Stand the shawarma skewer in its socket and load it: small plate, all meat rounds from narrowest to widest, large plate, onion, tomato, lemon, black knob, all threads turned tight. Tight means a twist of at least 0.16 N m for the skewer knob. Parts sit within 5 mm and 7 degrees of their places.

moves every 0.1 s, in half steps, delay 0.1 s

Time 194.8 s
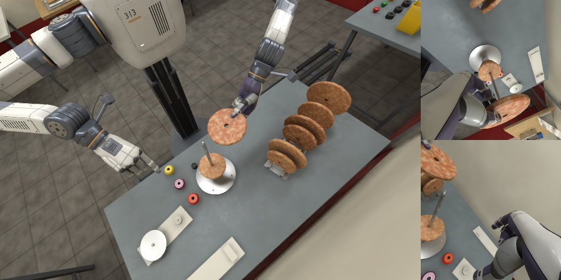C561 R432628299512599493586486452060t515495624i515598625m506543574r490541566l479539559e323576326 L500635338432506427496400496008t513474627i521452620m504452618r490462559l479462554e556597450

L421528457482500517500
L448524467
L473516480
hold
hold
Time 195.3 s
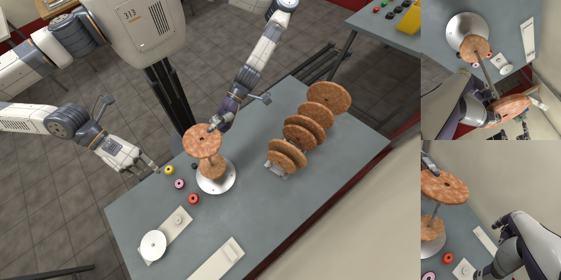C561 R432628299512599493586486452060t515495624i515598625m506543574r490541566l479539559e323576326 L481640328432487428509401510008t513474627i521452620m504452618r490462559l479462554e551608439

hold
hold
L498498500500500498500
L500498500501500494500
L502498500502500492500
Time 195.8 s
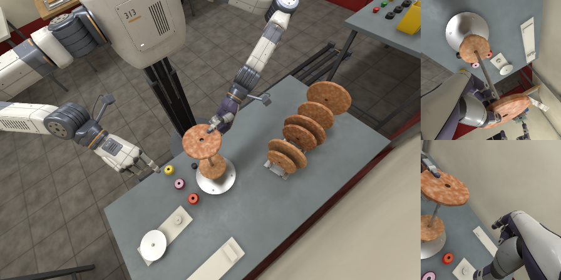C561 R432628299512599493586486452060t515495624i515598625m506543574r490541566l479539559e323576326 L482640328432487428508401509008t513474627i521452620m504452618r490462559l479462554e551608438

L502498500502500492500
L502500500502500492500
L500506502
L498510502500500498500
L498512500
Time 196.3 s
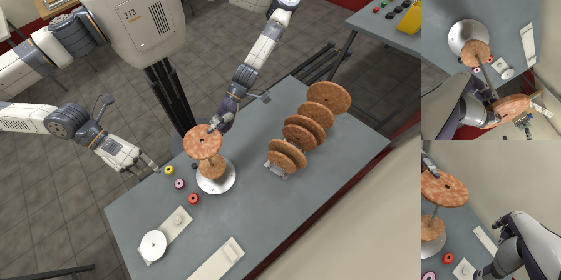C561 R432628299512599493586486452060t515495624i515598625m506543574r490541566l479539559e323576326 L482641328431493428502400508008t513474627i521452620m504452618r490462559l479462554e551606437

L500512500
L500512500500500500500
L500510500
L500510500
L500512500
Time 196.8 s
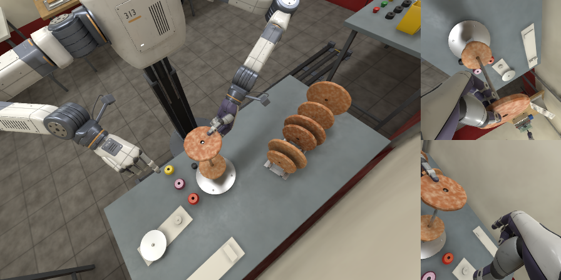C561 R432628299512599493586486452060t515495624i515598625m506543574r490541566l479539559e323576326 L482644328431494428501400508008t513474627i521452620m504452618r490462559l479462554e551607437

L500510502
L500506502
hold
L500500500
hold
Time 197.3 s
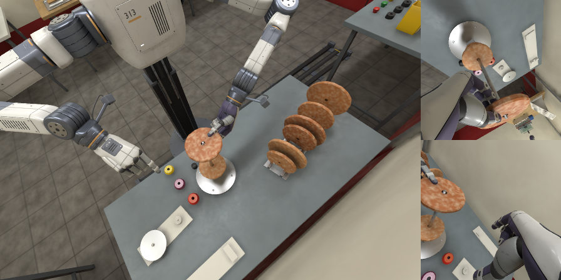C561 R432628299512599493586486452060t515495624i515598625m506543574r490541566l479539559e323576326 L482646328431494428501400508008t513474627i521452620m504452618r490462559l479462554e551609437

hold
L500520500e497504495
L500546500
L500572500
L500588500
L500596502
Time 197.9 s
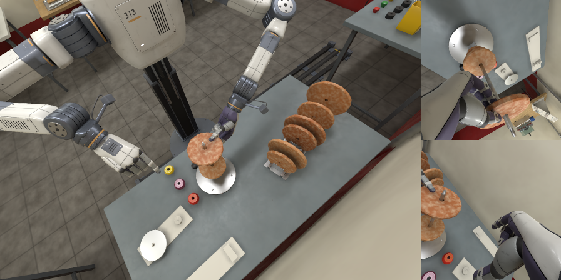C561 R432628299512599493586486452060t515495624i515598625m506543574r490541566l479539559e323576326 L482657328431494428501400508008t513474627i521452620m504452618r490462559l479462554e549612437

L500598502
L502590500
L502578500
L500560500
L500542500
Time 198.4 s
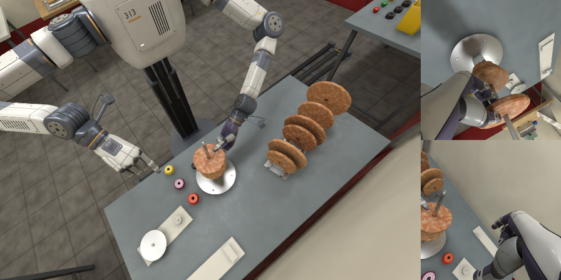C561 R432628299512599493586486452060t515495624i515598625m506543574r490541566l479539559e323576326 L482680328431493428501400508008t513474627i521452620m504452618r490462559l479462554e541626437

L500520500
hold
L500498500
hold
hold
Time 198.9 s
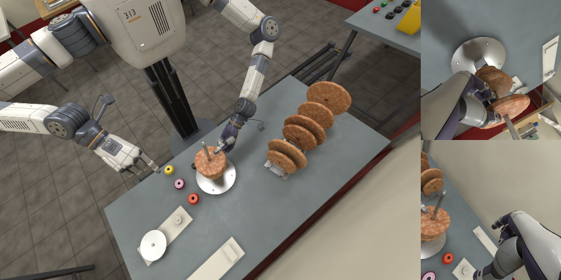C561 R432628299512599493586486452060t515495624i515598625m506543574r490541566l479539559e323576326 L482684328431494428501400508008t513474627i521452620m504452618r490462559l479462554e538629437

Lt502517498i499502501m501501503
Lt505522498i498505500m501503502
Lt508525497i498507499m501504502
Lt507518497i499505499m500500503
Lt499508498i501502499m500498501
Lt494503499i502498499m499497500
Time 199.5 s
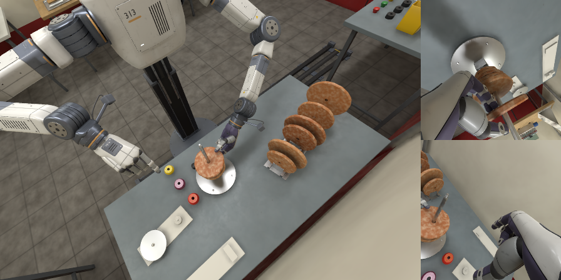C561 R432628299512599493586486452060t515495624i515598625m506543574r490541566l479539559e323576326 L482684328431494428501400508028t520499625i519456621m505455621r490462559l479462554e538629437

L500500500t493499500i502492501
Lt496498501i503492501
Li503492501m500500499
Li501500500
Li498504500m500501498
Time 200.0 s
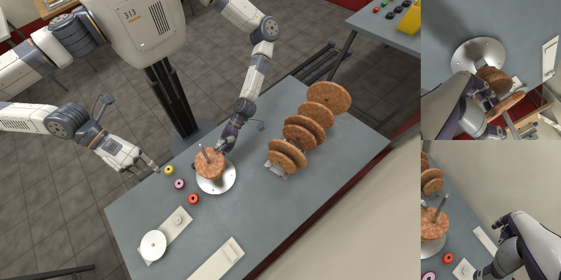C561 R432628299512599493586486452060t515495624i515598625m506543574r490541566l479539559e323576326 L482684328431493428501400508036t513500624i523447622m504451621r490462559l479462554e538629437

Li497506500m500502497
Li498504499
Li499506498m500502499
L503504505i499507497m500502501
L510512512i499509496m501501503
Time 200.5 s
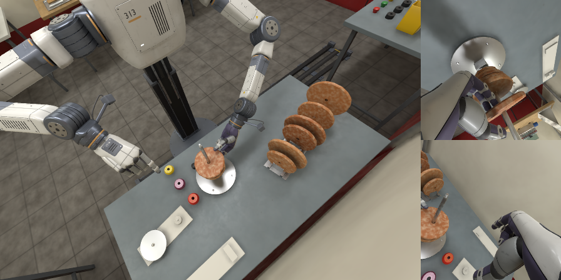C561 R432628299512599493586486452060t515495624i515598625m506543574r490541566l479539559e323576326 L482684328431494428501400508033t513500625i520451622m504452618r490462559l479462554e538629437

L516518520i500508495m501500502
L520520522i501504497m500499501
L525512526i501498500
L528504532i503491503m499499499
L536496534507492506500i502486505
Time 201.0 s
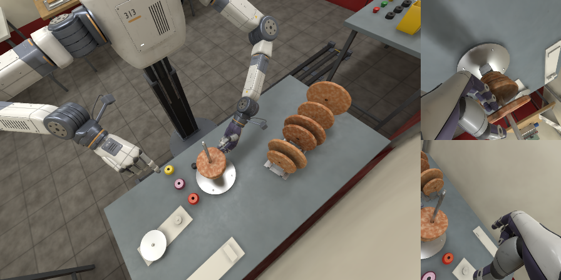C561 R432628299513599493586486452060t515495624i515598625m506543574r490541566l479539559e323576326 L486688333431493428501400508029t513499625i521458618m505453621r490462559l479462554e537632443

L538492532515482515500t501495500i501493504
L544490523523470525500t501491500i498500501
L546490514528464530500t501490500i498505499
L550490504530460531500t501492500e531456500
L551490498532458531500t501495500i500503499
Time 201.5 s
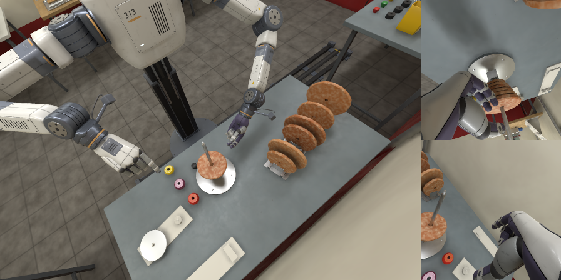C561 R432628299513599493586486452060t515495624i515598625m506543574r490541566l479539559e323576326 L497686339447496415516402494025t514492625i521450622m504452620r490462559l479462554e543626450

L550490494532456531500t501496500
L549488492532456531500
L549488490530456531500
L547488489531456529500
L544488487531454529500
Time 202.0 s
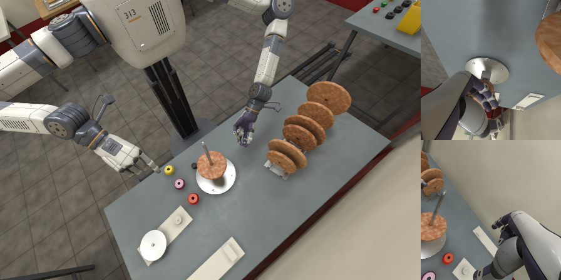C561 R432628299512599493586486452060t515495624i515598625m506543574r490541566l479539559e323576326 L512684337482513402547414480018t515486625i521453621m504452620r490462559l479462554e550612446

L542488484531454529500
L540490484528452530500e509418435
L541488482529452528500
L541486482529452528500
L538488483529452528500
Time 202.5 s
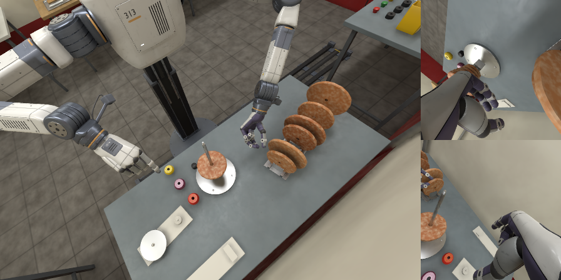C561 R432628299512599493586486452060t515495624i515598625m506543574r490541566l479539559e323576326 L524682333515538409575435486018t515486625i521453621m504452620r490462559l479462554e554592430

L534488485527450528500
L532488482527450528500
L530488482527450528500
L530490484525452528500
L528488481525452528500
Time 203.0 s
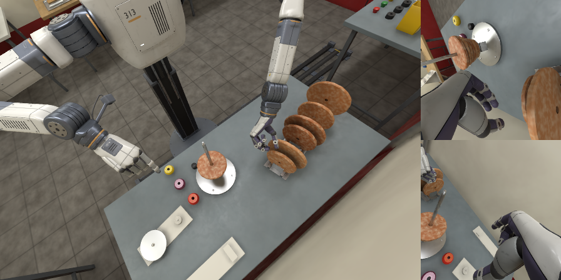C561 R432628299512599493586486452060t515495624i515598625m506543574r490541566l479539559e323576326 L534680330538565434590457509018t515486625i521453621m504452620r490462559l479462554e550579418

L526490483523452527500
L524490483523450529500
L522492484523450529500
L517492485521450529500e495512487
L517494487519452528500e497524495
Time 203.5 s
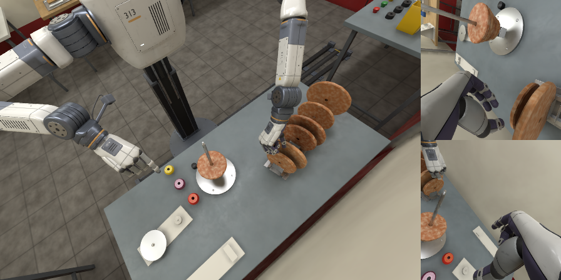C561 R432628299512599493586486452060t515495624i515598625m506543574r490541566l479539559e323576326 L540678327540586468587475542018t515486625i521453621m504452620r490462559l479462554e547575411

L519498490518452530500e495522493
L514500491516454530500e491516484
L510504492515460526500e491516486
L505506495510470519500e494514491
L500506498506482509500
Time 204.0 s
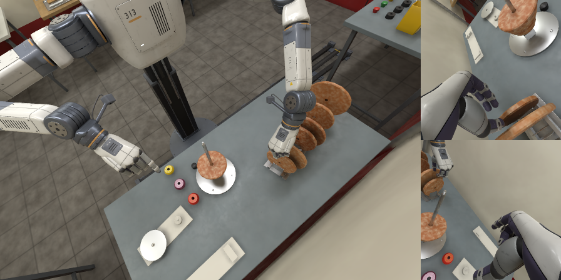C561 R432628299512599493586486452060t515495624i515598625m506543574r490541566l479539559e323576326 L544678325524597497569486571018t515486625i521453621m504452620r490462559l479462554e545580408

hold
L502500500500498500500
hold
hold
L502520498
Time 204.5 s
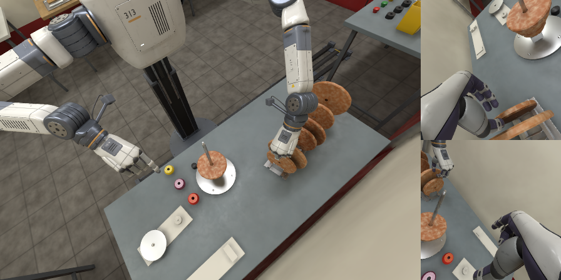C561 R432628299512599493586486452060t515495624i515598625m506543574r490541566l479539559e323576326 L544678325519598501563487576018t515486625i521453621m504452620r490462559l479462554e544581407

L505542495
L505554495
L507552495
L505546495
L505540497
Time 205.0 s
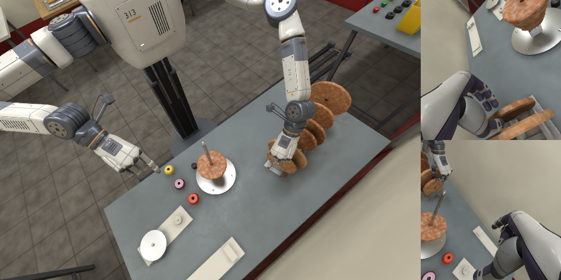C561 R432628299512599493586486452060t515495624i515598625m506543574r490541566l479539559e323576326 L545688324519598501563487576018t515486625i521453621m504452620r490462559l479462554e542590405

L503536496
L503532496
L502520498
hold
hold
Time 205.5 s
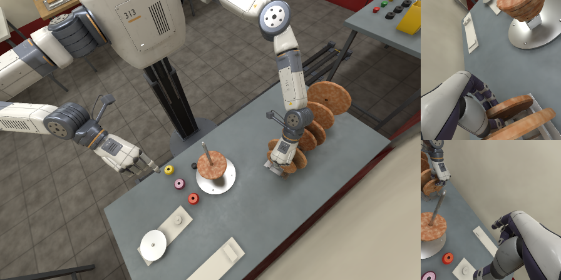C561 R432628299512599493586486452060t515495624i515598625m506543574r490541566l479539559e323576326 L546697323519598501563487576018t515486625i521453621m504452620r490462559l479462554e538599403

hold
L500500500t500479500i500506496m501510491
Lt499478500i499508494
Lt499478499m501509491
Lt498474497i499510493m500513488
Lt497470494i499514490
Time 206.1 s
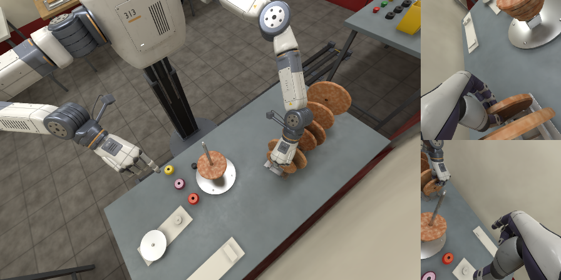C561 R432628299512599493586486452060t515495624i515598625m506543574r490541566l479539559e323576326 L546697323519598501563487576009t515479627i520455619m505455616r490462559l479462554e538599403

Lt497464491
Lt498458487
Lt498457486
Lt497457485
hold
hold
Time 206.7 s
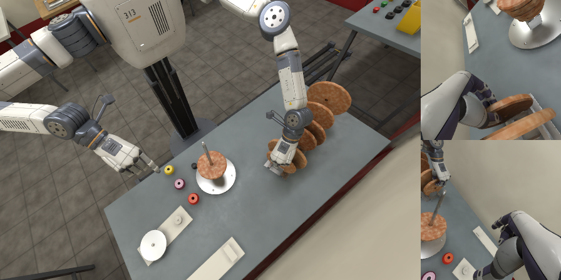C561 R432628299513599493586486452060t515495624i515598625m506543574r490541566l479539559e323576326 L546696323519598501563487576008t513476627i521454619m505453617r490462559l479462554e539599404

L500482502
L497462504
L497440504
L494430507
L493418505
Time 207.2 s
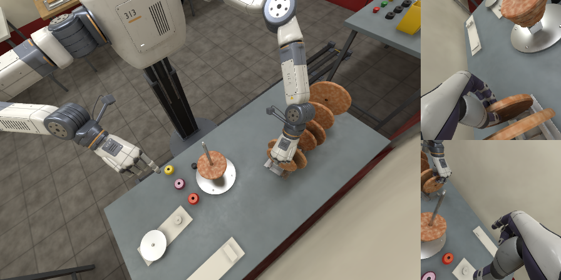C561 R432628299512599493586486452060t515495624i515598625m506543574r490541566l479539559e323576326 L545688324519598501563487576008t512476627i521454619m505452617r490462559l479462554e542592405

L493408505e521428519
L493392503e521426529
L498376502e515416528
L500364500e512420529
L498368502502504500500e508434528
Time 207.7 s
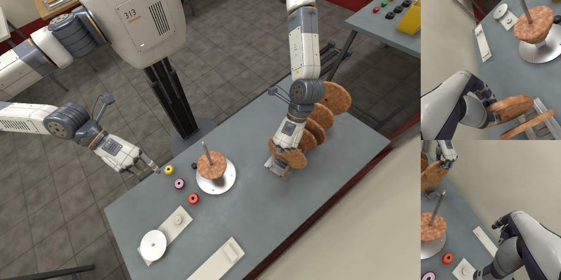C561 R432628299512599493586486452060t515495624i515598625m506543574r490541566l479539559e323576326 L544661325519598501563487576008t512476627i521454619m505452617r490462559l479462554e547573411

L496392501504516499500
L492424498509532496500
L491452496512546490500
L487468493513556488500
L484476497511558486500
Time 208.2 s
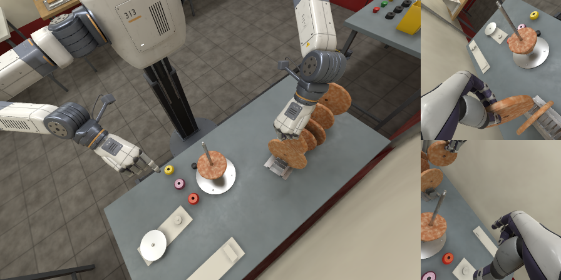C561 R432628299512599493586486452060t515495624i515598625m506543574r490541566l479539559e323576326 L543639325524597501579479557008t512476627i521454619m505452617r490462559l479462554e546562413

L484478499509560486500
L484476501508560483500
L481478502508558483500
L479480502506558481500
L479480502502558480500
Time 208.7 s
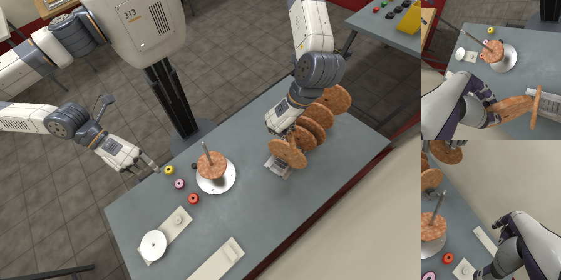C561 R432628299512599493586486452060t515495624i515598625m506543574r490541566l479539559e323576326 L539634324536593492593464508008t512476627i521454619m505452617r490462559l479462554e541560405

L477482501500558480500
L479482504498558479500
L476484507496558479500
L476484507494556480500
L474488507492556480500e499470514
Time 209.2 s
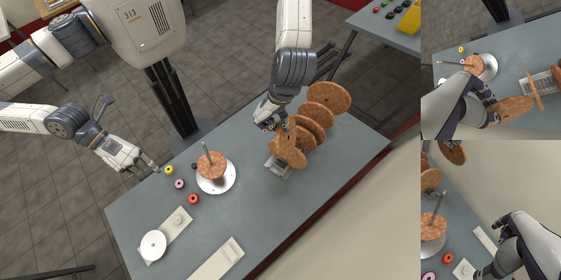C561 R432628299512599493586486452060t515495624i515598625m506543574r490541566l479539559e323576326 L533629324543585469577448463008t512476627i521454619m505452617r490462559l479462554e538555404

L474488507490556481500e502470519
L474490509487556483500e507476524
L473490511483556482500e512480531
L471492510481556484500e515482536
L471494510480556488500e517488536
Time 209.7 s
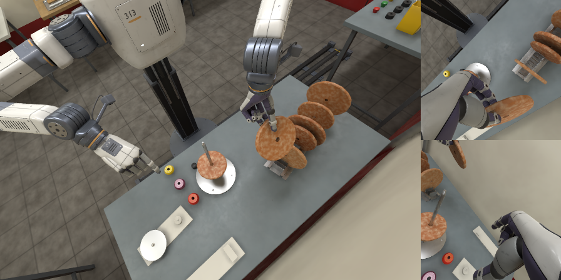C561 R432628299513599493586486452060t515495624i515598625m506543574r490541566l479539559e323577326 L526627325532573439541431440008t512476627i521454619m505452617r490462559l479462554e540549409

L469496510478556489500
L467500512475554491500
L465502511471552492500
L465504513470554496500
L461508512470554498500
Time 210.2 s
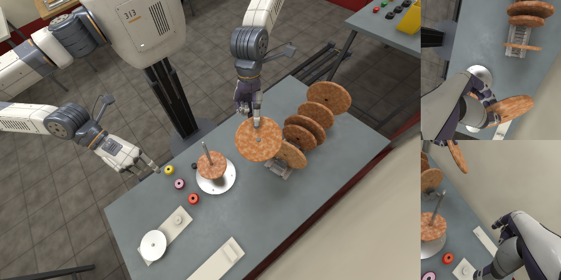C561 R432628299513599493586486452060t515495624i515598625m506543574r490541566l479539559e323577326 L516626327502554416504416446008t511476627i521454619m505452617r490462559l479462554e545548419

L457512511467552501500
L452516513466550505500e526540542
L449522512463550509500e525550538
L443528511462548515500e522560531
L435534509461544519500e518568520
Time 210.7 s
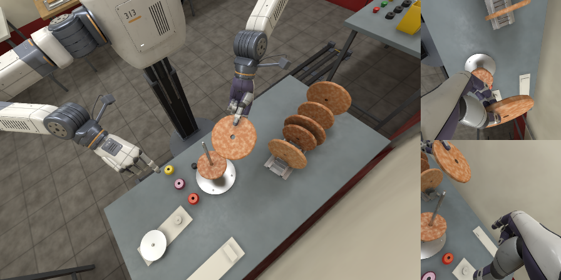C561 R432628299513599493586486452060t515495624i515598625m506543574r490541566l479539559e323576326 L503629330460527413489404475008t511476627i521454619m505452617r490462559l479462554e553558430

L433540507465538521500e510574502
L433544500466532524500e510600502
L440542492471524523500e503620505
L450538484476518519500e494630507
L467524483485510513500e489600504
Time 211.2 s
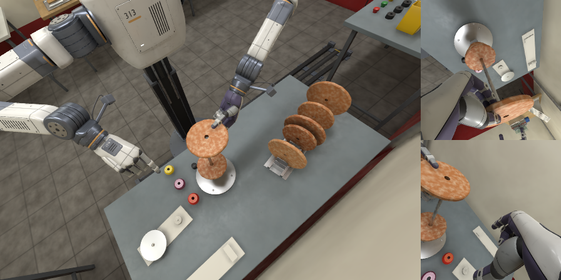C561 R432628299512599493586486452060t515495624i515598625m506543574r490541566l479539559e323576326 L485638330434493425505400505008t511476627i521454619m505452617r490462559l479462554e556580432

L485512493e493550505
L496502499498500502500e498514502
Le500504502
hold
hold
hold
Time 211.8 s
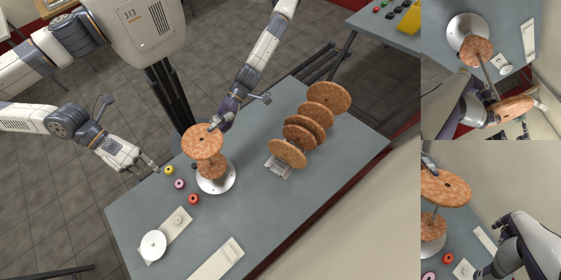C561 R432628299513599493586486452060t515495624i515598625m506543574r490541566l479539559e323576326 L482640329432487428509401510008t511476627i521454619m505452617r490462559l479462554e554593433

L498498502504500499500
L498496502506500499500
L498496502509500498500
L498500502509500498500
L500504502
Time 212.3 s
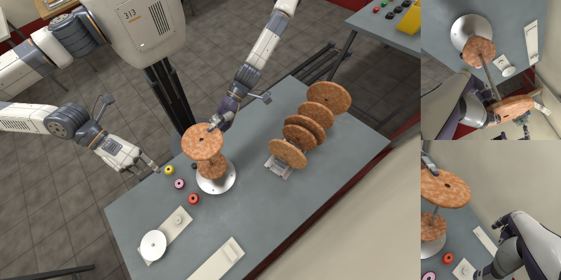C561 R432628299512599493586486452060t515495624i515598625m506543574r490541566l479539559e323576326 L482640329432492427508400504008t511476627i521454619m505452617r490462559l479462554e554590432

L500508502502500500500
L500510500
L500512500
L500512500
L500510500
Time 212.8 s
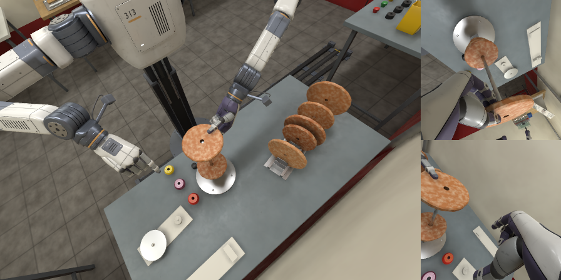C561 R432628299512599493586486452060t515495624i515598625m506543574r490541566l479539559e323576326 L482643329432493427507400502008t511476627i521454619m505452617r490462559l479462554e554589431

L500510500
L500510502
L498512502
L498510500
L500506500
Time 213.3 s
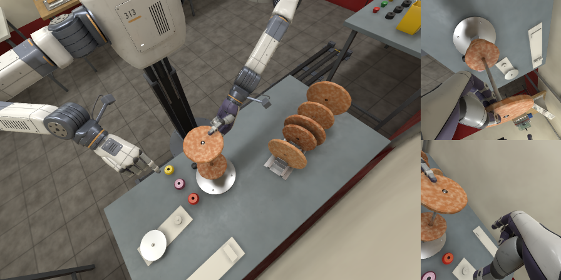C561 R432628299512599493586486452060t515495624i515598625m506543574r490541566l479539559e323576326 L482646329432493427507400503008t511476627i521454619m505452617r490462559l479462554e554592431

hold
L500500500
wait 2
L500526500
L500558500
L500590502
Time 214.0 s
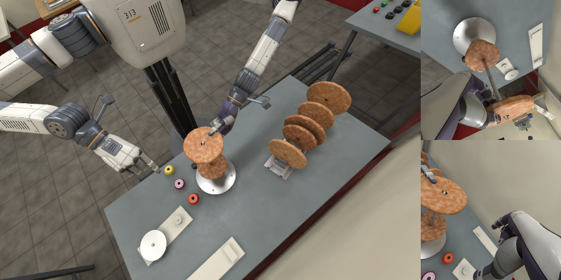C561 R432628299512599493586486452060t515495624i515598625m506543574r490541566l479539559e323576326 L482648329432493427507400503008t511476627i521454619m505452617r490462559l479462554e553594430

L502604500
L502610502
L500602502
L500578502
L498554502
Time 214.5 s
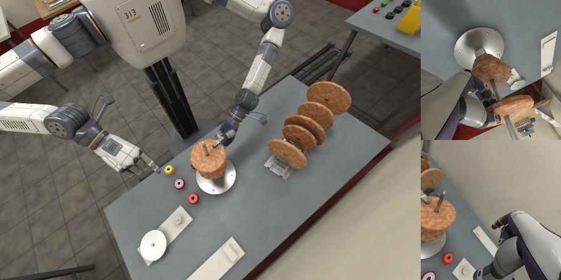C561 R432628299512599493586486452060t515495624i515598625m506543574r490541566l479539559e323576326 L482673329432493427508400503008t511476627i521454619m505452617r490462559l479462554e546617433

L500524500
hold
hold
hold
hold
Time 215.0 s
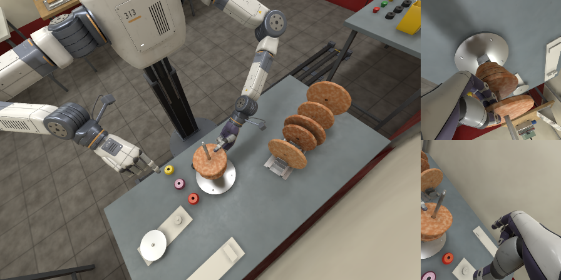C561 R432628299512599493586486452060t515495624i515598625m506543574r490541566l479539559e323576326 L482681329432493427507400503008t511476627i521454619m505452617r490462559l479462554e542623435

Lt502504499i500499502m499499504
Lt505523498i499501502m499501503
Lt509524497i499503501m499502503
Lt510520497i498502500m499501502
L500502500t500507498i499502499m500500501
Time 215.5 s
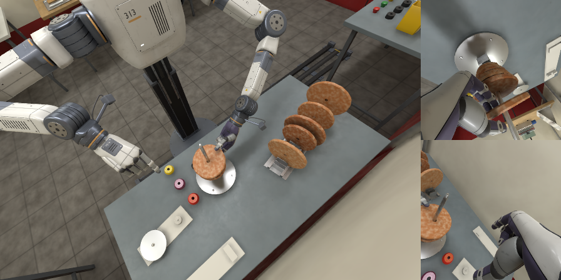C561 R432628299512599493586486452060t515495624i515598625m506543574r490541566l479539559e323576326 L482681329432493427507400503028t518496625i520454622m504453621r490462559l479462554e542623435

Lt494502499i500500499m501499499
Lt493500500i502499499
Lt495500500i502497499
Li502498499
Li502499500
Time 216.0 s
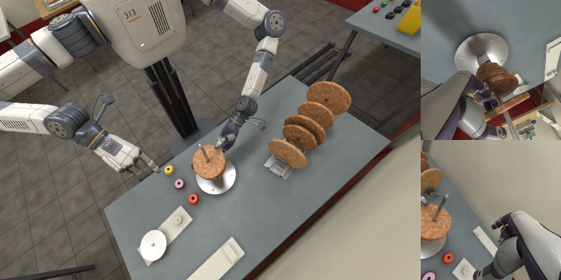C561 R432628299512599493586486452060t515495624i515598625m506543574r490541566l479539559e323576326 L482681329432493427508400503033t513500624i521452621m505452620r490462559l479462554e542623435

Li500501501m499500499
Li499501501
Lm499501498
L504504503i498502500m500501499
L510510510i498503499m501500500
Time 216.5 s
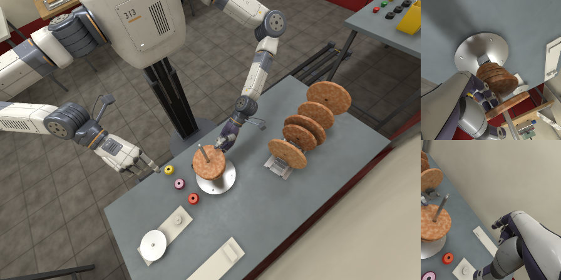C561 R432628299512599493586486452060t515495624i515598625m506543574r490541566l479539559e323576326 L482681329432493427508400503033t512500624i521452622m504452619r490462559l479462554e542623435

L515516517i498504499m501500501
L518518520i499504498
L521516525i501503498
L526508530
L539498541503498496500i501499499
